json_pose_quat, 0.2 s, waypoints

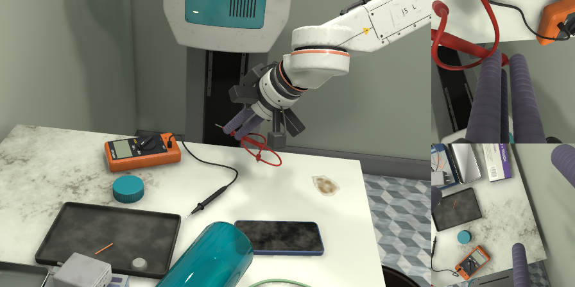R 664 -336 409, 58 -10 -81, 34 -87 35, 116. L 497 63 80, -29 -50 -82, 54 -79 29, 12. Camera 1273 95 579, -82 -7 -57, -12 99 5
{"right": {"position": [0.664, -0.336, 0.409], "rotation": [0.119, 0.926, 0.223, 0.282], "gripper": 0.116}, "left": {"position": [0.497, 0.063, 0.080], "rotation": [0.214, 0.921, 0.245, -0.215], "gripper": 0.012}}

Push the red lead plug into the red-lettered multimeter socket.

{"right": {"position": [0.664, -0.336, 0.408], "rotation": [0.119, 0.925, 0.223, 0.282]}, "left": {"position": [0.508, 0.072, 0.073], "rotation": [0.192, 0.939, 0.168, -0.231], "gripper": 0.009}}
